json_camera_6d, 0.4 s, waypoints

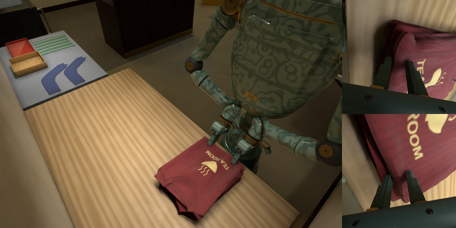R 213 148 1051, -40 83 40, -67 3 -74, 26. L 313 226 974, -39 82 41, -68 4 -73, 26. Base. Camera 949, 0 -68 -73
{"right": {"position": [0.213, 0.148, 1.051], "rotation": [0.623, 0.563, -0.544, -0.672, 0.029, -0.740], "gripper": 0.026}, "left": {"position": [0.313, 0.226, 0.974], "rotation": [0.618, 0.568, -0.544, -0.683, 0.043, -0.730], "gripper": 0.026}, "base": [0.000, 0.000, 0.000]}

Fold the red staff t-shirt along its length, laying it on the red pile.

{"right": {"position": [0.217, 0.145, 1.052], "rotation": [0.615, 0.568, -0.547, -0.726, 0.137, -0.674], "gripper": 0.026}, "left": {"position": [0.318, 0.221, 0.976], "rotation": [0.616, 0.569, -0.544, -0.731, 0.155, -0.665], "gripper": 0.026}, "base": [0.000, 0.000, 0.000]}
